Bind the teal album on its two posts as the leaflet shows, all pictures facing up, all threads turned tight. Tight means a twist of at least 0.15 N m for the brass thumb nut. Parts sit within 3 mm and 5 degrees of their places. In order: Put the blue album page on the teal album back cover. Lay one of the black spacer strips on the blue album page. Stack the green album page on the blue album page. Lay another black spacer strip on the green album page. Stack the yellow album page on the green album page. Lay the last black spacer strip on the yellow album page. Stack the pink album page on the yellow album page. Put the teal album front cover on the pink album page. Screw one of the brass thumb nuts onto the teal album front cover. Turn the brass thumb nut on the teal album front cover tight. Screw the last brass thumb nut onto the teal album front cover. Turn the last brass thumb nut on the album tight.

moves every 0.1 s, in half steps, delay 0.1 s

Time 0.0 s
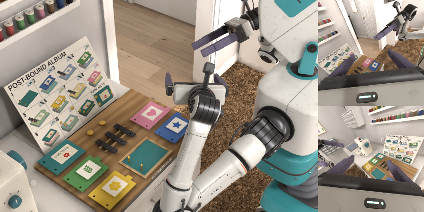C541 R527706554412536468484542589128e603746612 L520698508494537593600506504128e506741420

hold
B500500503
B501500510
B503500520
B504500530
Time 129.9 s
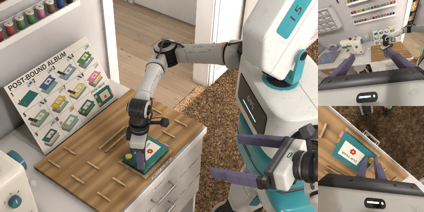C541 R480803516500600500479500402024e502733587 L537698433421537549555506583128e600741369

R500500500500608500500
R500500500500608500500
R500500500500608500500
R500500500500608500500
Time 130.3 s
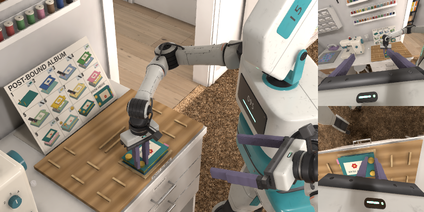C541 R480803516500600500414500448024e503735587 L537698433421537549555506583128e600741369

R500500500500608500500
R500500500500608500500
R500500500500608500500
R500500500500608500500
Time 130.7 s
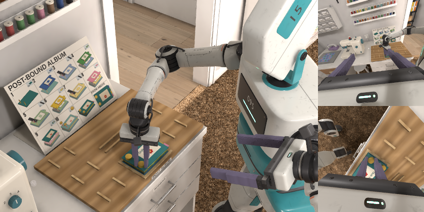C541 R480803516500600500404500527024e504738587 L537698433421537549555506583128e600741369

R500500500500608500500
R500500500500608500500
R500500500500608500500
R500500500500608500500
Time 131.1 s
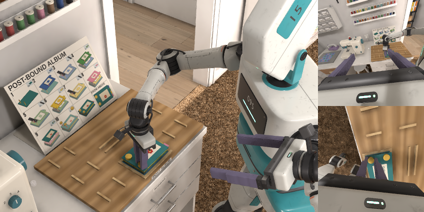C541 R480803516500600500454500589024e505742586 L537698433421537549555506583128e600741369

R500500500500608500500
R500500500500608500500
R500500500500608500500
R500500500500608500500e502510496
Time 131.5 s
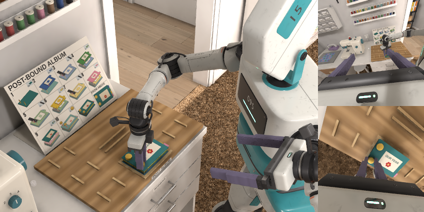C541 R480803516500600500534500594024e506745585 L537698433421537549555506583128e600741369

R500500500500608500500
R500500500500608500500
R500500498500608500500
R500500498500602500510
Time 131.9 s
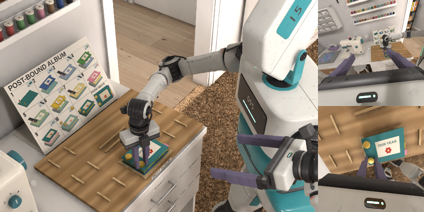C541 R479803516500600500592500540024e507748584 L537698433421537549555506583128e600741369

R500500500500570500509
R500500500500534500500
R500500500500512500500
hold
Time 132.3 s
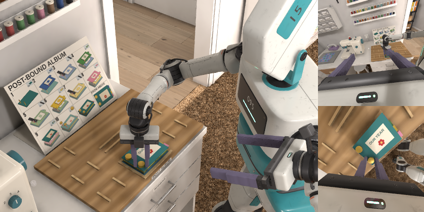C541 R479803516500600500600500497033e508751583 L537698433421537549555506583128e600741369

R502500500500500500500
hold
R500500500
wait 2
R500500500500454500500
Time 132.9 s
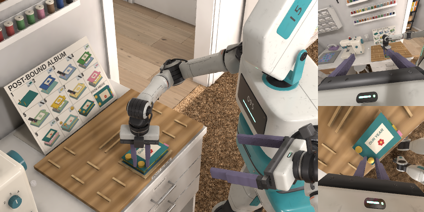C541 R480803516500600500600500496033e508751583 L537698433421537549555506583128e600741369

R500500500500410500500
R500500500500394500500
R500500500500392500500
R500500500500392500500
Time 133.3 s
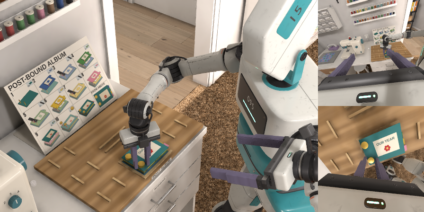C541 R480803515500600500588500548033e507748584 L537698433421537549555506583128e600741369

R500498500500392500500
R500498500500392500500
R500500500500392500500
R500500500500392500500
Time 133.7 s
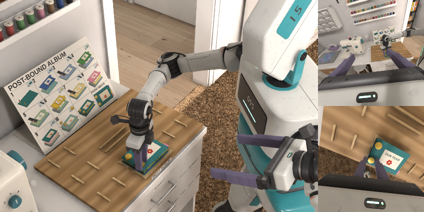C541 R480803516500600500525500597033e505744585 L537698433421537549555506583128e600741369

R500500500500394500500
R500500500500394498500
R500500500500392498500
R498498500498392500500
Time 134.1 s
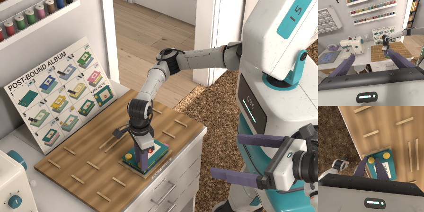C541 R480803516500600501447499585033e504741586 L537698433421537549555506583128e600741369

R500500502498392500500
R500500500500392500500
R500500500500392500500
R500500498500392500500
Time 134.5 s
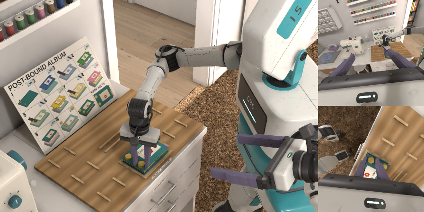C541 R479803516500600500402500519033e503738587 L537698433421537549555506583128e600741369

R500500500500392500500
R500500500500392500500
R500500500500392500500
R500500500500392500500
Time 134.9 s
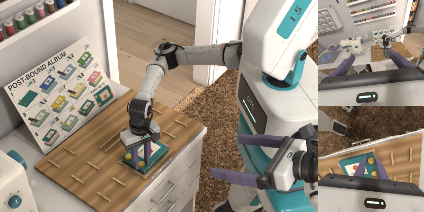C541 R480803516500600500419500441033e503735587 L537698433421537549555506583128e600741369

R500500500500392498500
R500498500500394498500
R500500500500394500500
R500500500500392500500
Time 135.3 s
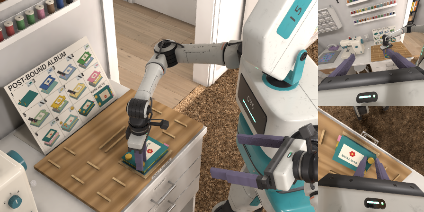C541 R480803515500600500487500401033e502732587 L537698433421537549555506583128e600741369

R500500500500392500500
R500500500500392500500
R500500502500398500479
R500500500500430500500
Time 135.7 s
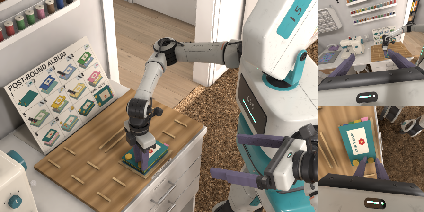C541 R480803515500600500564500423033e502730587 L537698433421537549555506583128e600741369

R500500500500464500500
hold
hold
R500500500500500500500
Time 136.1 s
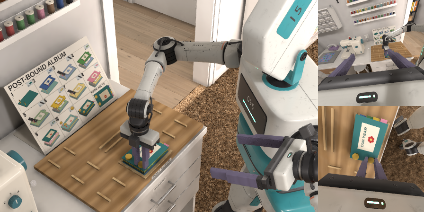C541 R480803516500600500586500449024e502730587 L537698433421537549555506583128e600741369

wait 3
R500500500500546500500
R500500500500590500500
R500500500500606500500
R500500500500608500500
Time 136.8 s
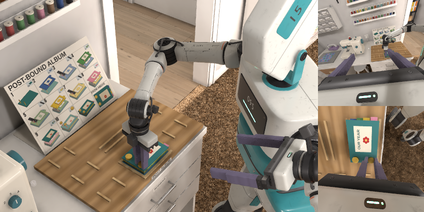C541 R480803516500600500565500424023e502731587 L537698433421537549555506583128e600741369

R500500500500608500500
R500500500502608500500
R500500500502608500500
R500500500500608500500
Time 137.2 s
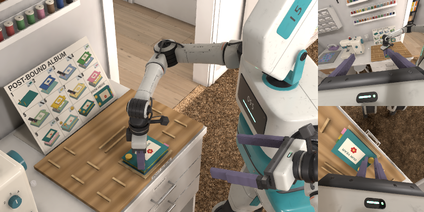C541 R480803516500600500489500401023e502733587 L537698433421537549555506583128e600741369

R500500500500608500500
R500500500500608500500
R500500500502608500500
R500500500500608500500
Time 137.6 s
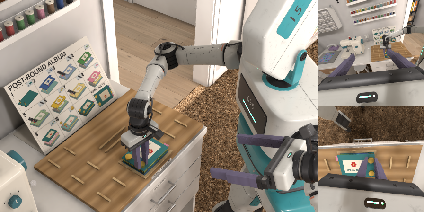C541 R480803516500600500420500440023e503736587 L537698433421537549555506583128e600741369

R500500500500608500500
R500500500500608500500
R500500500500608500500
R500500500500608500500
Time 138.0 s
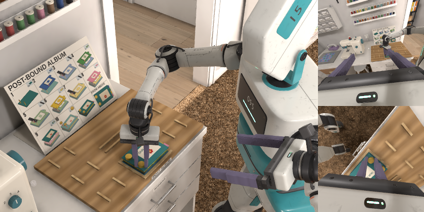C541 R480803516500600500402500518023e504738587 L537698433421537549555506583128e600741369

R500500500500608500500
R500500500500608500500e502508498
R500500500500608500500
R500500500500608500500
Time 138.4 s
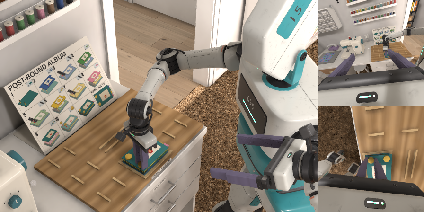C541 R480803516500600500445500584023e504741586 L537698433421537549555506583128e600741369

R500500500500608500500
R500500500500608500500
R500500500500608500500
R500500500500608500500
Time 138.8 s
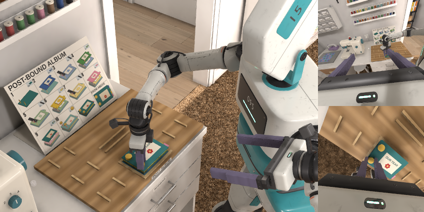C541 R480803516500600500524500597023e506744586 L537698433421537549555506583128e600741369

R500500500500608500500
R500500500500608500500
R500500498500608500500
R500500498500602500510
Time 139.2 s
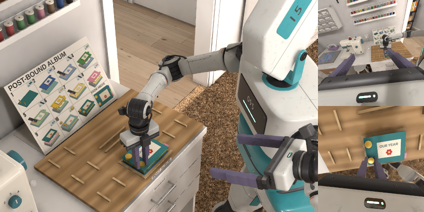C541 R479803516500600500587500549023e507748585 L537698433421537549555506583128e600741369

R500500500500570500500
R500500500500536500500
R500500500500514500500
hold
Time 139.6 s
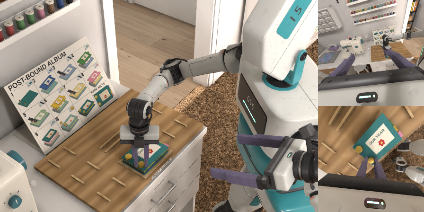C541 R479803516500600500600500497032e508751583 L537698433421537549555506583128e600741369

hold
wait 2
R500500500500456500500
R500500500500410500500
R500498500500394500500
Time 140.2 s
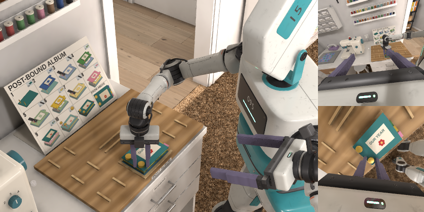C541 R480803516500600500600500508033e508751584 L537698433421537549555506583128e600741369

R500498500500394500500
R500500500500394500500
R500500500500394500500
R500500500500394500500
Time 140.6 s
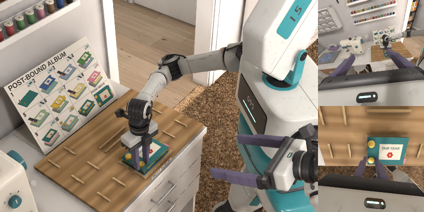C541 R480803516500600500563500578033e506746585 L537698433421537549555506583128e600741369

R500500500500394500500
R500500500500394500500
R500500500500394500500
R500500500500394500500
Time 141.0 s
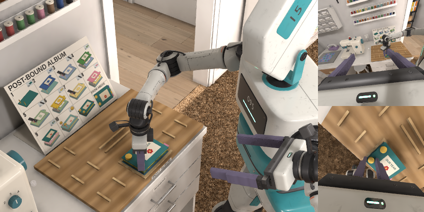C541 R480803515500600501488499599033e505743586 L537698433421537549555506583128e600741369

R500500500498394498500
R500498500498394498500
R500500500500394500500
R500500500500394500500
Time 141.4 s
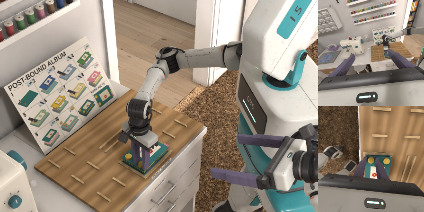C541 R480803516500600500420500560033e504739586 L537698433421537549555506583128e600741369

R500500500500394500500
R500500500500394500500
R500500500500394500500
R500500500500394500500
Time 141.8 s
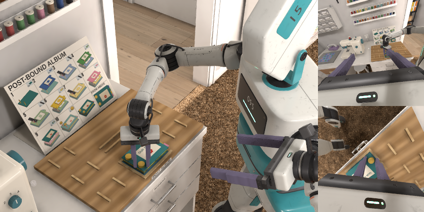C541 R480803516500600500401500484033e503736587 L537698433421537549555506583128e600741369

R500500500500400500478
R500498500500432500500
R500500500500466498500
R500500500500486498500
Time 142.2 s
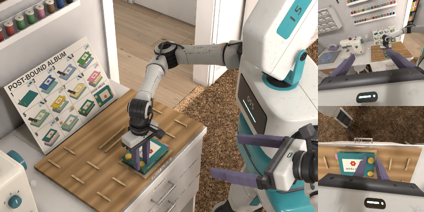C541 R480803516499600500434500425025e503734587 L537698433421537549555506583128e600741369

hold
hold
hold
hold
R500500500500542500500
